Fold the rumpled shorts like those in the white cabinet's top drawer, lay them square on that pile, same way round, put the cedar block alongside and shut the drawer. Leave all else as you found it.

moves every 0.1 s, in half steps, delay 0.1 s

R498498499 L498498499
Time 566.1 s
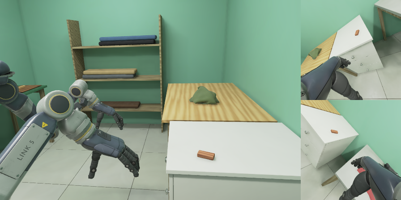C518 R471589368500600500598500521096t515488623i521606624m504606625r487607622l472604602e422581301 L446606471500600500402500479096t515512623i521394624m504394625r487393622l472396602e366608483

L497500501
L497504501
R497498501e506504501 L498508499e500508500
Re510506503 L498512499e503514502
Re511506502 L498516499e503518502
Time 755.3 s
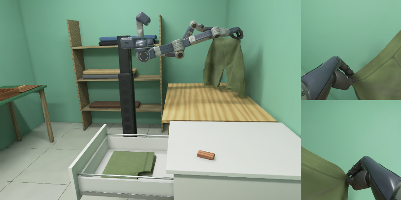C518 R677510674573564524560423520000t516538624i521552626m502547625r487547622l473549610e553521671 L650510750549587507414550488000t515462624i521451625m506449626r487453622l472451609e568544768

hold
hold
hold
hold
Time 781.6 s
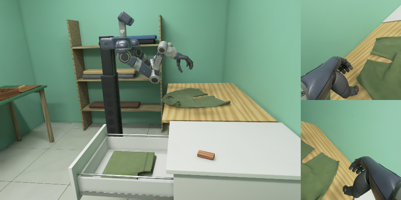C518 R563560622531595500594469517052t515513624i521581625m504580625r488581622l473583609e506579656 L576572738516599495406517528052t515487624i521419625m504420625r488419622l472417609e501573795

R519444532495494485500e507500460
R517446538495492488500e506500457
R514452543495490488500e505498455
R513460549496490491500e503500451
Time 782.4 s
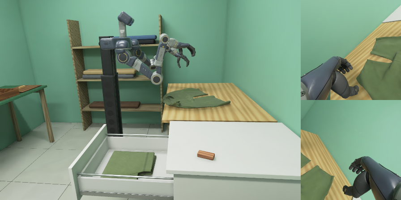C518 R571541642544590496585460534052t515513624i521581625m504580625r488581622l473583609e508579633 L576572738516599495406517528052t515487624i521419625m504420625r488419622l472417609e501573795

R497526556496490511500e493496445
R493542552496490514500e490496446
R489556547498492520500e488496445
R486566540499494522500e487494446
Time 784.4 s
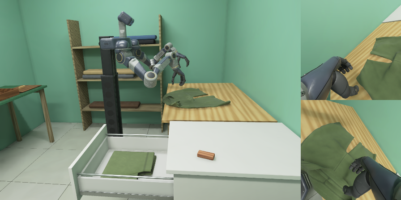C518 R551597660478597492591524534052t515513624i521581625m504580625r488581622l473583609e496573598 L576572738516599495406517528052t515487624i521419625m504420625r488419622l472417609e501573795

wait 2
R497500501
R499504502
R499510502
R499514502
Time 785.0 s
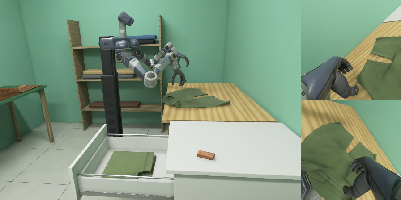C518 R551598660478597492591524534052t515513624i521581625m504580625r488581622l473583609e496574598 L576572738516599495406517528052t515487624i521419625m504420625r488419622l472417609e501573795

R499518502
R497522501
R497526501
R499528502500500500500
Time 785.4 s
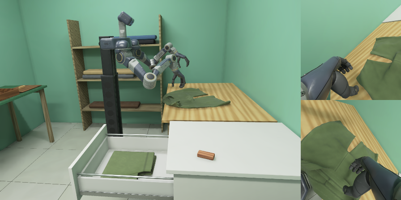C518 R551602661477597491591524534052t515513624i521581625m504580625r488581622l473583609e495576598 L576572738516599495406517528052t515487624i521419625m504420625r488419622l472417609e501573795

R498530503
R499532502
R499532502
R497532501
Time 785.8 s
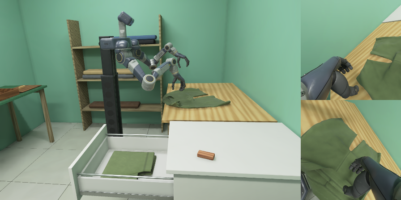C518 R551610661477597491591524534052t515513624i521581625m504580625r488581622l473583609e492580599 L576572738516599495406517528052t515487624i521419625m504420625r488419622l472417609e501573795

R497532501
R497530501e491508499
R497530501
R498532499
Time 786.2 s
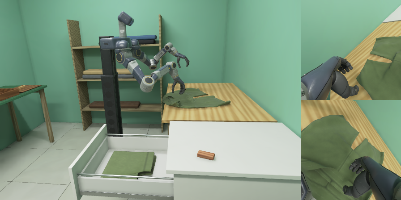C518 R551617662477597491591524534052t515513624i521581625m504580625r488581622l473583609e489582600 L576572738516599495406517528052t515487624i521419625m504420625r488419622l472417609e501573795

R498534499
R498534499
R496534500
R496538500
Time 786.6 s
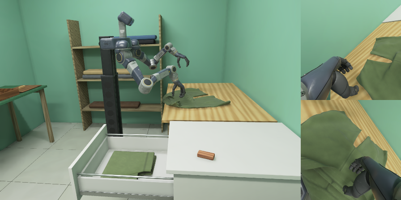C518 R551624662477597491591524534052t515513624i521581625m504580625r488581622l473583609e487585600 L576572738516599495406517528052t515487624i521419625m504420625r488419622l472417609e501573795

R495532497
R492522498
R485510494500500500500
R477502491
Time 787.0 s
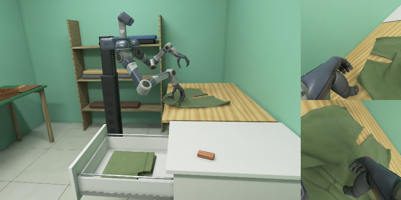C518 R549630661477597491591525534052t515513624i521581625m504580625r488581622l473583609e483589601 L576572738516599495406517528052t515487624i521419625m504420625r488419622l472417609e501573795

R469498489e477504487
R463498488
R464498486
R466500487
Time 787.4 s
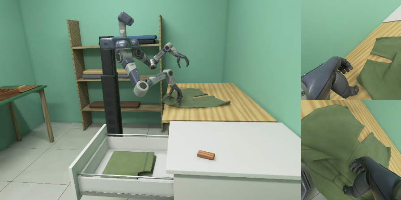C518 R542630658477597492591524534052t515513624i521581625m504580625r488581622l473583609e477590598 L576572738516599495406517528052t515487624i521419625m504420625r488419622l472417609e501573795

R468500488
R468498488
R468498488
R467498490
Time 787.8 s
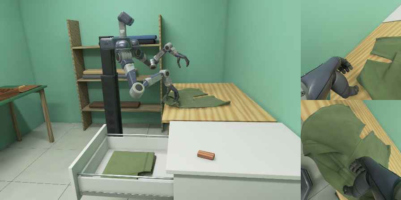C518 R536630656477597492591524534052t515513624i521581625m504580625r488581622l473583609e470593597 L576572738516599495406517528052t515487624i521419625m504420625r488419622l472417609e501573795

R467498490
R468498488
R468498488e474500489
R468500488
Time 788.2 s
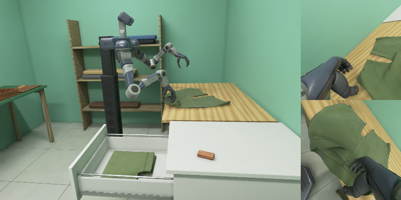C518 R529630654477597492591524534052t515513624i521581625m504580625r488581622l473583609e463594595 L576572738516599495406517528052t515487624i521419625m504420625r488419622l472417609e501573795

R469500486
R468500488
R468500488
R468500488
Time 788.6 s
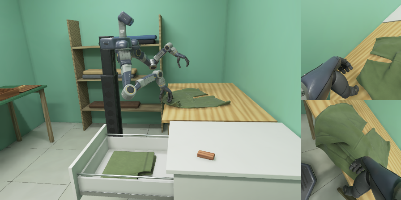C518 R522630651477597492591524534052t515513624i521581625m504580625r488581622l473583609e455594594 L576572738516599495406517528052t515487624i521419625m504420625r488419622l472417609e501573795

R471500490
R474498492
R477498491
R481500493
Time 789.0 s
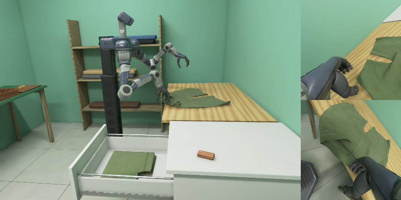C518 R516630649477597492591524534052t515513624i521581625m504580625r488581622l473583609e449593592 L576572738516599495406517528052t515487624i521419625m504420625r488419622l472417609e501573795

R484500495
R489500496
hold
hold
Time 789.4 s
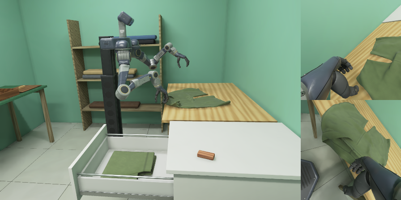C518 R514630648477597491591524534052t515513624i521581625m504580625r488581622l473583609e447593591 L576572738516599495406517528052t515487624i521419625m504420625r488419622l472417609e501573795

R498488499 L496502495
R498474499 L494506487500498500500
R500458500 L491510479501496503500
R503448499 L490512473501494505500
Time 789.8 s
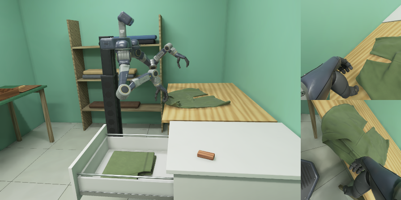C518 R514625648477597492591524534052t515513624i521581625m504580625r488581622l473583609e449593591 L575574736516599495405516527052t515487624i521419625m504420625r488419622l472417609e501574794

R507440500 L490516466501492505500
R511438497 L489520459501490505500
R514448496501502498500 L488522456501490505500
R516460496502506497500 L486520457500492504500e521498480
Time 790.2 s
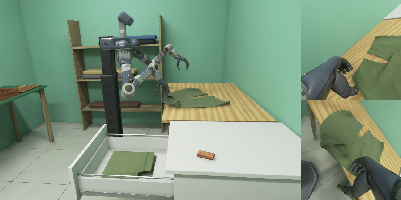C518 R517613648478597492591524533052t515513624i521581625m504580625r488581622l473583609e458591590 L573578727511599497403512520052t515487624i521419625m504420625r488419622l472417609e506574789

R521468491500506496500 L485520459499492506500
R529470487500506496500 L486520460500492507500
R536472482501508494500 L487522458500490507500
R541474477501508494500 L487522458501490505500
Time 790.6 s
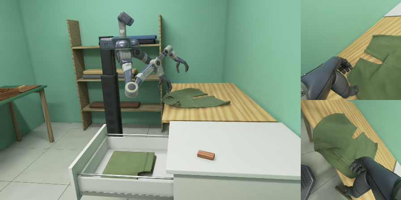C518 R523607645480598494593521529052t515513624i521581625m504580625r488581622l473583609e463589590 L570582720507600498401508515052t515487624i521419625m504420625r488419622l472417609e509574786

R546476473501508494500e521478487 L486522457501492505500
R551476472501506494500 L486522457500492507500
R557478469501506494500 L487522458500492507500
R563482463501508494500 L486522460501492505500
